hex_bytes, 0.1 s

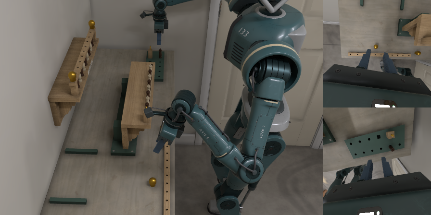R 4 934 1647, 0 100 0, 2 0 100, 26. L 5 870 841, -35 94 6, 20 1 98, 36. Base. Camera 1094, 1 64 77, 100 -2 0

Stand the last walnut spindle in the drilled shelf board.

7EA8D1889800800800C2B800800800800800800AC5800800800
